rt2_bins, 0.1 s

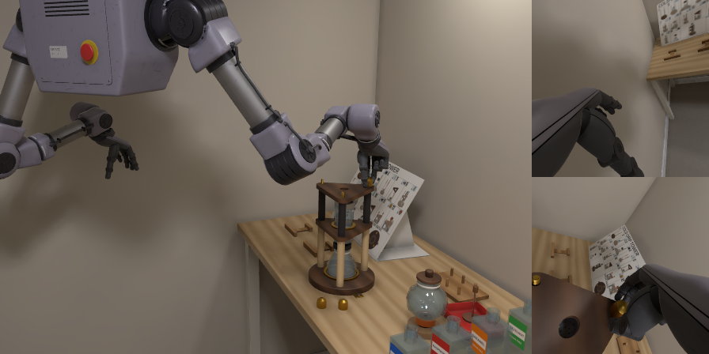R 529 -446 300, -1 -1 -100, 100 3 -1, 30, tips 15 24 124, 22 69 125, 5 69 125, -11 41 62, -27 39 56. L 333 306 291, 0 -1 -100, -100 0 0, 96, tips 15 12 123, 26 -105 124, 5 -106 125, -16 -106 122, -40 -102 103. Base. Camera -827 -835 706, 85 45 -27, 47 -88 -1

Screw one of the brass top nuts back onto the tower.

0 128 127 128 128 128 171 176 128 128 128 128 128 128 128 128 128 128 128 128 128 128 128 128 128 128 128 128 128 0 128 128 128 128 128 128 128 128 128 128 128 128 128 128 128 128 128 128
